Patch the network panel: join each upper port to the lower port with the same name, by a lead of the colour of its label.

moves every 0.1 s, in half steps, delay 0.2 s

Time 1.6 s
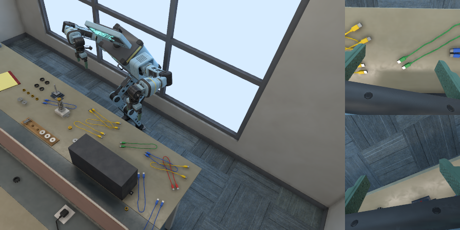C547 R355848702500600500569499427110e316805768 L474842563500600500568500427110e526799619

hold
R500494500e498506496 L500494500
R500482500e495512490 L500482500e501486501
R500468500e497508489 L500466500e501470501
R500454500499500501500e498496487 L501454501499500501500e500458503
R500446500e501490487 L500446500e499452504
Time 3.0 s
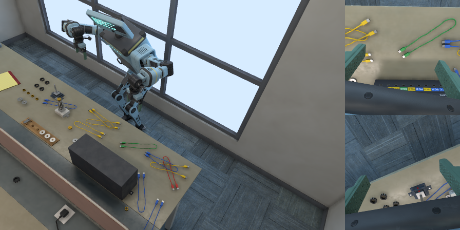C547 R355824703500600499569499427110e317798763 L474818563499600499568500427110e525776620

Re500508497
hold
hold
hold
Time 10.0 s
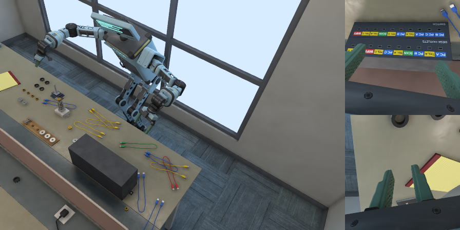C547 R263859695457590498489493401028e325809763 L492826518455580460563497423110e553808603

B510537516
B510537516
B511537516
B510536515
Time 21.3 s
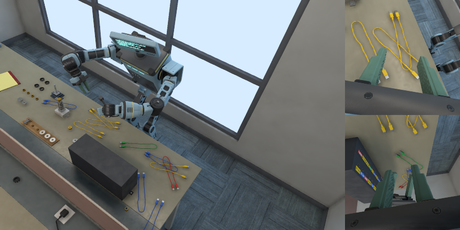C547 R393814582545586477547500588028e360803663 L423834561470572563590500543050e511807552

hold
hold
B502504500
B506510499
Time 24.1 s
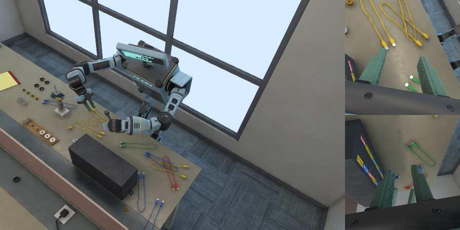C547 R406829552544586477547499588028e373811636 L436834531471572563591500542050e524807521

R501602501e498542517
R501602501
R500602500500498500500
R501598499
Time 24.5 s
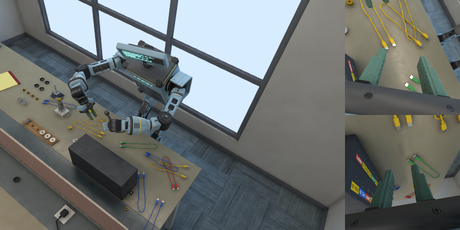C547 R407852552544586477548499588028e373821640 L436834531471572563591500542050e524807521

R503594500
R501588501
R500572500e507524507
R500552500499500501500
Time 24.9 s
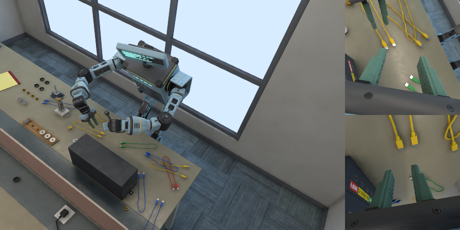C547 R407873552545586477547499588028e375832642 L436834531471572563591500542050e524807521

R500528500
hold
hold
hold
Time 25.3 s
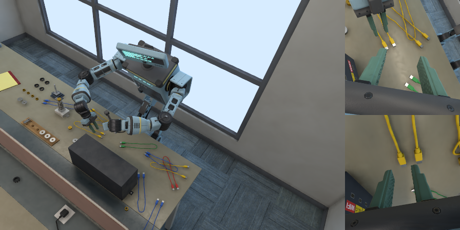C547 R407880552544587476547500588028e376834642 L436834531471572563591500542050e524807521

hold
R514516491494500486500
R527532482487500472500
R530542481484498467500
R525542485484498470500
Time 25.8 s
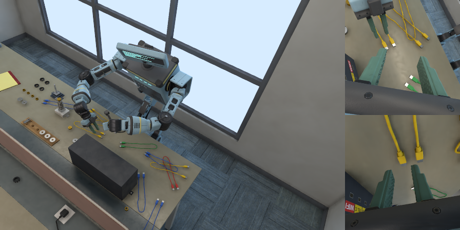C547 R410883550553580473547499588028e378838643 L436834531471572563591500542050e524807521

R512540492489498482500
R506530497
R500516500
hold
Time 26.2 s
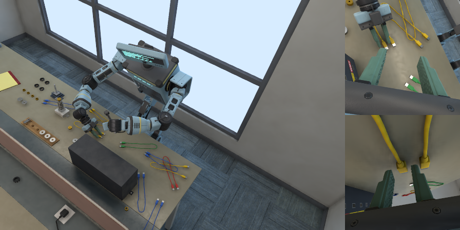C547 R413891548564569467545500589028e382846643 L436834531471572563591500542050e524807521

hold
R500502500500500500472
hold
hold
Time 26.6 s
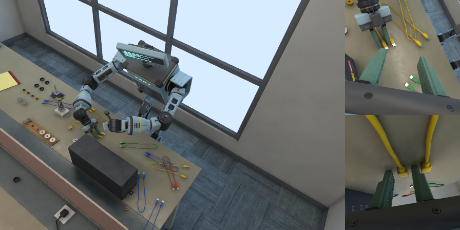C547 R413892548564569467545500589020e382846643 L436834531471572563591500542050e524807521

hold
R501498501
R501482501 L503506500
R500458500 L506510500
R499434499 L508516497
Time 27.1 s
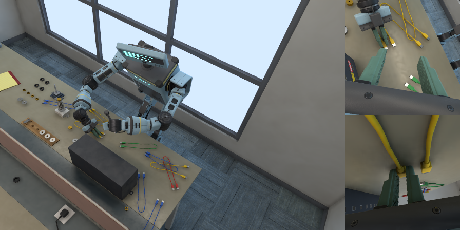C547 R413892548564569467545500589013e382846643 L436834531471572563591500542050e524807521

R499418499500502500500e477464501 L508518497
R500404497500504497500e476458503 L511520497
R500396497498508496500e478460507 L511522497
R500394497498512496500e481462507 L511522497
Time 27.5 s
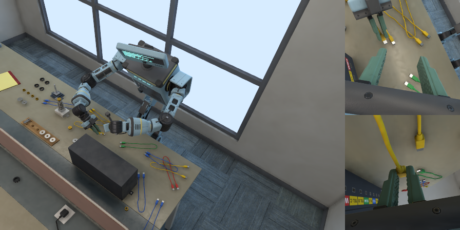C547 R413876548564570466547500589014e377839644 L438837530471572563591500542050e527810520

R500394497498512496500e483460507 L511524499
R498392496497512494500e485460502 L511522499
R498394496497514494500e486460504 L511522497
R500394497496514496500e487460502 L510524498
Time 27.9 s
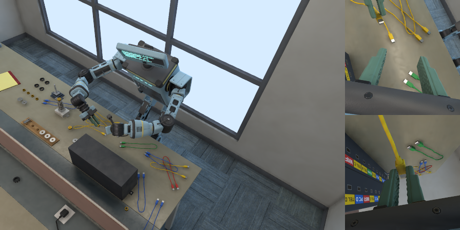C547 R413852547563567460554500584013e373830645 L440842530471572563591500542050e529812520

R500392494496514496500e490456496 L508522500
R498394496498514496500e491456495 L510526501
R498394496498514496500e494454492 L509524502
R498394496496514496500e495454493 L507524504
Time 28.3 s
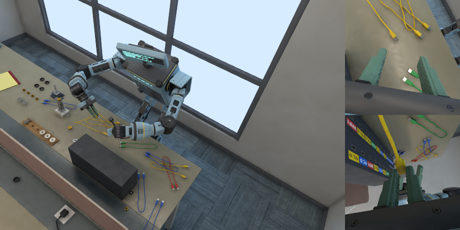C547 R413829547560564452563500578013e371820645 L443848529471572563591500542050e532815520

R498394496496514496500e498452490 L506522505
R498394496496514496500e499448489 L505522510
R498394496496514496500 L502522513
R501394496496514496500 L501522514
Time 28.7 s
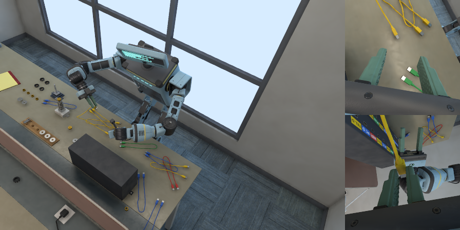C547 R412805546556561444571500571013e370809643 L444853530471572563591500542050e534818519

R507394493496514496500 L497518516
R512396489494514497500 L495514517
R521398486494514497500e517434478 L494512519
R536402481497516497500e524430476 L491510519
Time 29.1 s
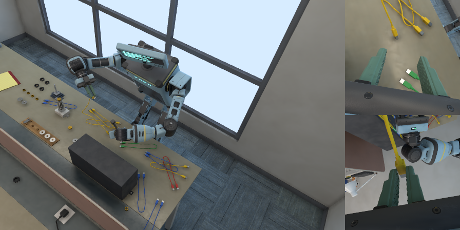C547 R413782545552557437578500563013e372797638 L444857534471572563591500542050e534820520

R551412476494516497500e529438467 L491508519
R566434468494514497500e534452463 L494510516
R579448463494514497500e536450466 L493504510
R583474462494514497500 L497504506499500499500
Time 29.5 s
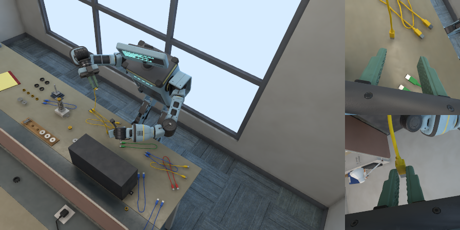C547 R422761541545554429584500554013e379783631 L442859538471572563591500542050e533821520

R580486468494512497500
R567496474496510499500
R550498478496510499500 L500500500
R526500489
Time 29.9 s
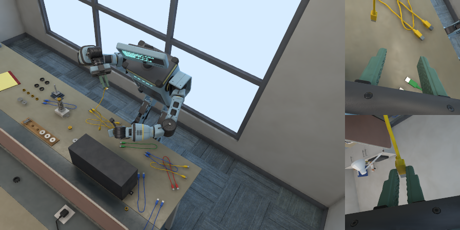C547 R440756533539551423589500545013e386777624 L442860539471572563591500542050e533821520

hold
R497500500
hold
hold
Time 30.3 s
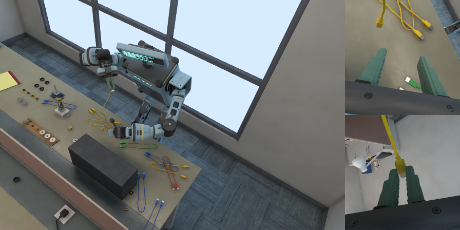C547 R445756531536550421591500542013e388776623 L442860539471572563591500542050e533821520

hold
hold
hold
hold
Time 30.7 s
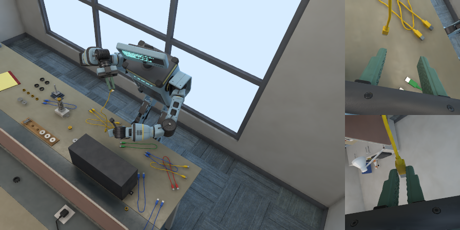C547 R445756531536550421591500542013e388776623 L442860539471572563591500542050e533821520

hold
hold
hold
hold
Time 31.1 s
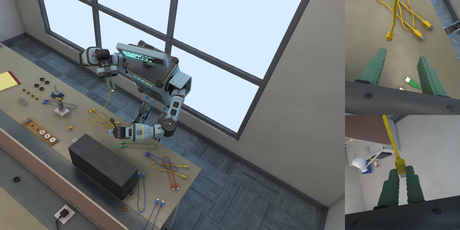C547 R445756531536550421591500542013e388776623 L442860539471572563591500542050e533821520

hold
hold
hold
hold
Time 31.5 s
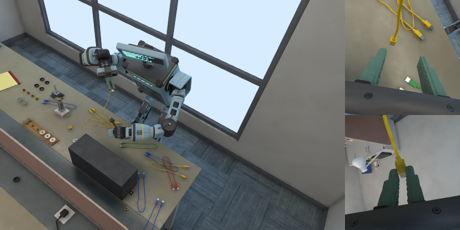C547 R445756531536550421591500542013e388776623 L442860539471572563591500542050e533821520

hold
hold
hold
hold
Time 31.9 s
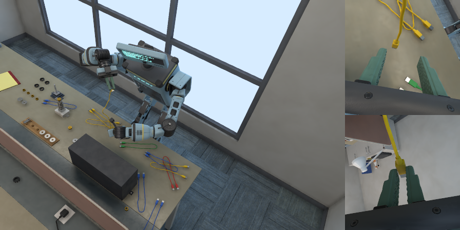C547 R445756531536550421591500542013e388776623 L442860539471572563591500542050e533821520

hold
hold
hold
hold
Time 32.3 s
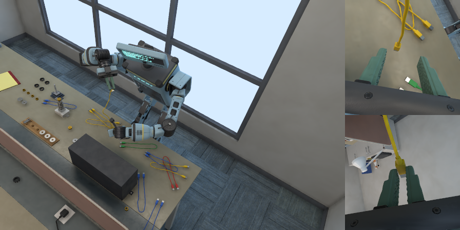C547 R445756531536550421591500542013e388776623 L442860539471572563591500542050e533821520

hold
hold
hold
hold
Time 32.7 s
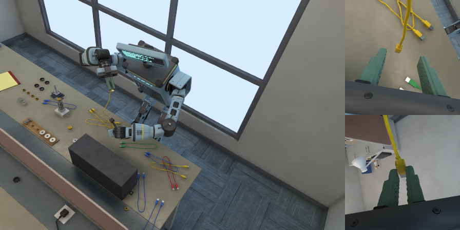C547 R445756531536550421591500542013e388776623 L442860539471572563591500542050e533821520

hold
hold
hold
hold
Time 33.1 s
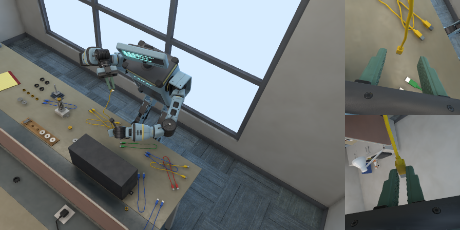C547 R445756531536550421591500542013e388776623 L442860539471572563591500542050e533821520

hold
hold
hold
hold
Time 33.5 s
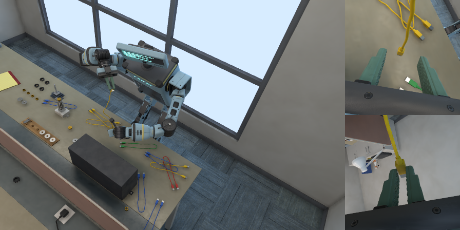C547 R445756531536550421591500542013e388776623 L442860539471572563591500542050e533821520

hold
hold
hold
hold
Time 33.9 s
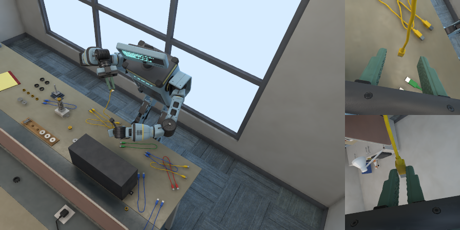C547 R445756531536550421591500542013e388776623 L442860539471572563591500542050e533821520

hold
hold
hold
hold
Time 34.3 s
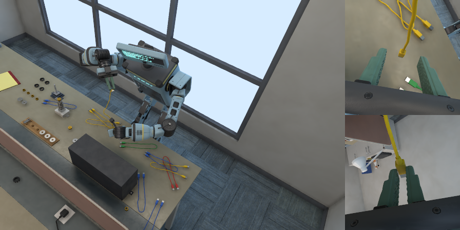C547 R445756531536550421591500542013e388776623 L442860539471572563591500542050e533821520

hold
L498528509501508499500
L495556520501518496500
L492564530503520494500
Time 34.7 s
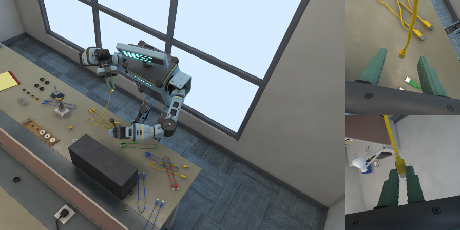C547 R445756531536550421591500542013e388776623 L441862539473572564592499540050e532822521

R500500500 L493552534503518494500
L497532524501512496500
hold
hold
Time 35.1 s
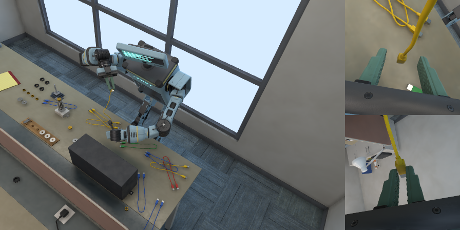C547 R445756531536550421591500542013e388776623 L440873546484572568596495528050e524828525

L501500499500500500460
L500500500500500500460
L500500500500500500460
hold
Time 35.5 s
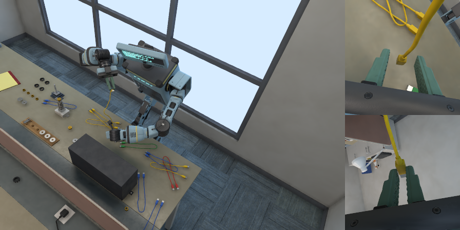C547 R445756531536550421591500542013e388776623 L440873545485572568596495527026e524828525

hold
hold
R500504500500502500500 L501500499497500500500
R497524500503508500500 L511498491490506499500
R493548499503514500500 L523498480483510495500e505474491
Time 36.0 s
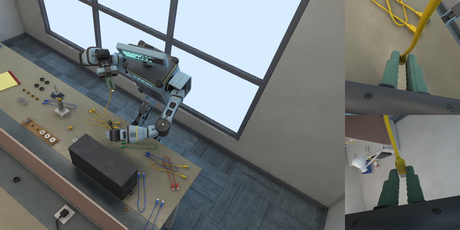C547 R445756531536550421591500542013e388776623 L440873545485572568596495527012e524827525

R490570499504518501500 L531498472477514495500e511466488
R489584501506520503500 L538498467474518496500
R489594501506522503500e482526511 L543496464471518496500
R492600500504522501500e483528509 L545494462469518496500
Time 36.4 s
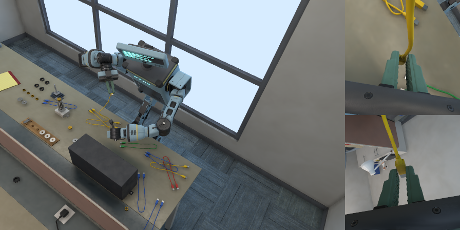C547 R443768531526552419595500531013e384781625 L446873541492581558598496519012e526821522

R490602502506524500500e489528503 L546496461469518496500
R489602501507524501500e494532495 L543496461470518497500
R489600501507524501500e497534492 L545494460470518500500
R489600501506524500500e497534492 L543492458469520502500
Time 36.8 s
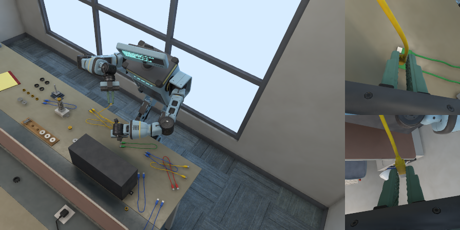C547 R441790531511556418599500513013e382787625 L456872532501593538600496507012e532815520

R487604502506524500500e501540487 L545496462470520500500e518492492
R489598503506524500500e505540486 L542488460469518502500e541472494
R490602502506522500500e508544483 L542494460469518504500e546470493
R490602502506522500500e508548483 L542494460471518506500e548478495
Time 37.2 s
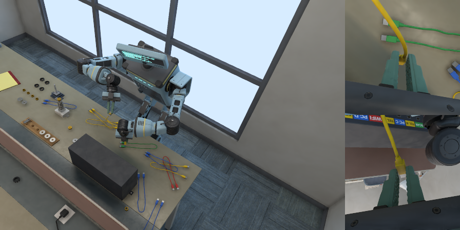C547 R438812531496559420600500495013e382796623 L465870523504599514600497493012e541810517

R489602503506524500500e510550482 L542494460471518506500
R490600502506524500500e515548481 L540490458471518506500
R490600502506524500500e517550481 L539490460472518507500
R487600502507524498500e522556482 L538488461471516509500
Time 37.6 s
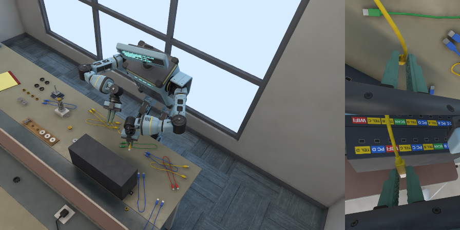C547 R436835531482563424597500477013e384806619 L475869514500600491598498480012e552806517

R487600499506524497500e522556485 L538486461469516510500
R486600498504524498500e523554486 L535480461471518511500
R481598491504522498500e525552487 L525472466474518511500
R476594481504522498500e528548487 L511462473472518513500
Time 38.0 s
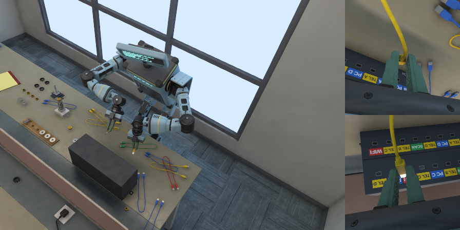C547 R433858531470566432591500459013e389819615 L483866505491595469594499467012e566804518

R470582470504520498500e529542486 L487462488472518513500
R467568462504516498500e528532484 L466464505474518514500
R470548462e521520489 L458468513474516514500
R474530466e514512494 L458474516475516515500
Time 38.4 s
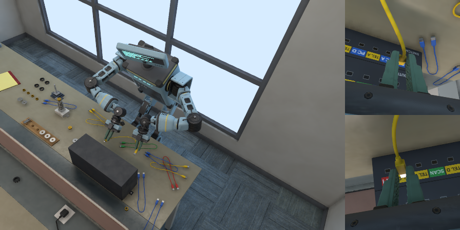C547 R427877526460569440583500445013e395828612 L483858501477585452589499455012e572803519

R486512479499500499500e506504497 L463480515479514514500
R497504494 L474484511484512512500
R500498500500500500500 L486490506490508508500
hold
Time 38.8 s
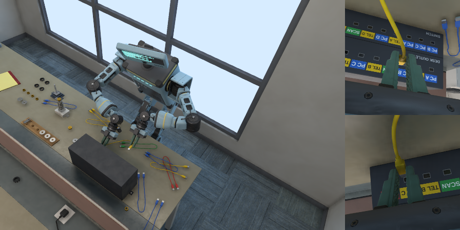C547 R423883520459569441582500443013e397830611 L474853504462572442583499445012e570804519

hold
hold
R497500494508500494500
R491498489519502488500
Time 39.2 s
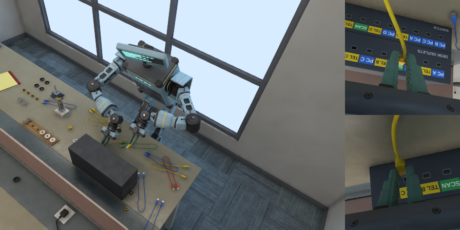C547 R423883520459569441582500443013e397829611 L473852505459570441582500443012e570804519

R486494482526502483500
R485492478529500480500
R486492482526500480500
R491494489522502485500
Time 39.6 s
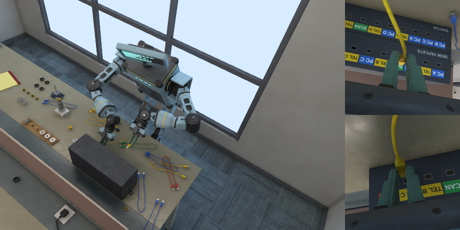C547 R420882516468583455582500442013e400826608 L474852505459570441582500443012e570804519

R494496495512502492500
R500498497
hold
hold
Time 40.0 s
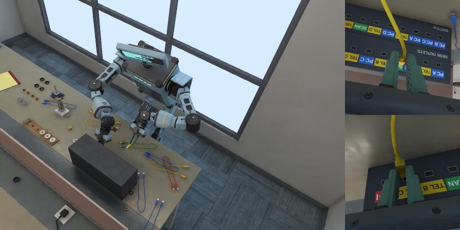C547 R419881515474590464581500442013e403825605 L474852505459570441582500443012e570804519

R498500496
R497500492
R495500488
R494500489
R491500489
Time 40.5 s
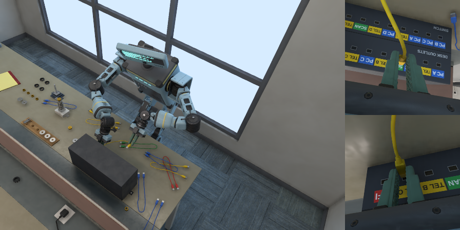C547 R419881514474590464581500442013e404825604 L474852505459570441582500443012e570804519

R491500489
R494500492500500500500
hold
R496500496
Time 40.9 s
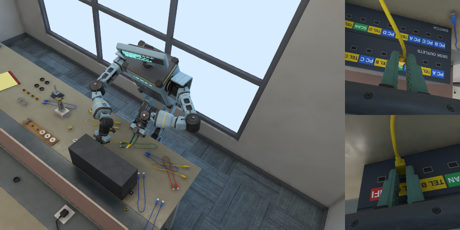C547 R417881512475590464581500442013e405824604 L474852505459570441582500443012e570804519

hold
hold
R499500499
R500500500500500500512
hold
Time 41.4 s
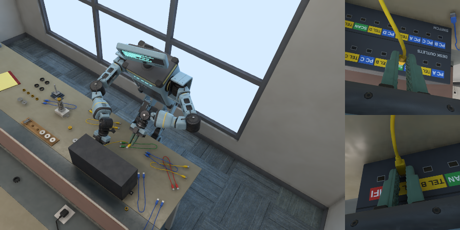C547 R417881511475590465582500442013e405824604 L474852505459570441582500443012e570804519

hold
hold
R501500501499500501500
R502502504490500508500e486498509
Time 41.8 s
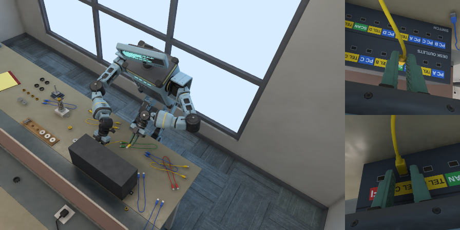C547 R417881511475590465582500442025e405824604 L474852505459570441582500443012e570804519

R503504506479500514500
R503504506475500515500
R505504507475498515500
R505504507477498517500
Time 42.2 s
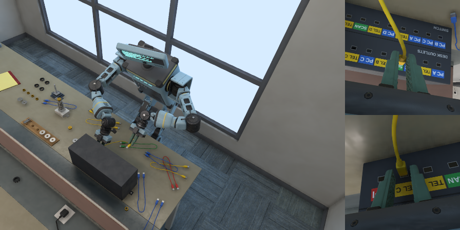C547 R418882512467583454581500442025e402826606 L474852505459570441582500443012e570804519

R507504507478500515500
R504502504486500509500
hold
hold
